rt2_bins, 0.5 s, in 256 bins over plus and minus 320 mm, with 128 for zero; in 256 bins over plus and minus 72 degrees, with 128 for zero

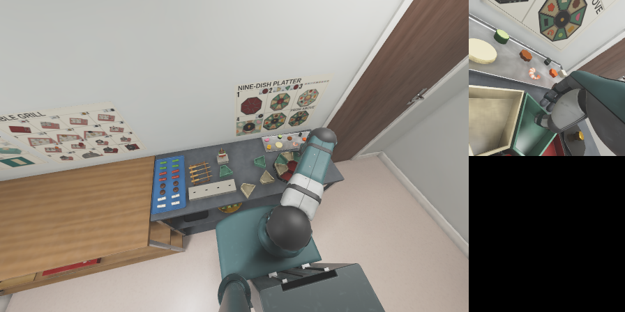R 560 -443 44, 5 -8 -100, 76 -64 9, 17, tips 15 30 124, 20 62 125, 2 63 125. Base. Camera 10 158 985, 55 -11 -83, -20 -98 0

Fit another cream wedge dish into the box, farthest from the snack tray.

0 120 148 140 128 128 131 210 128 128 128 128 128 128 128 128 128 128 128 128
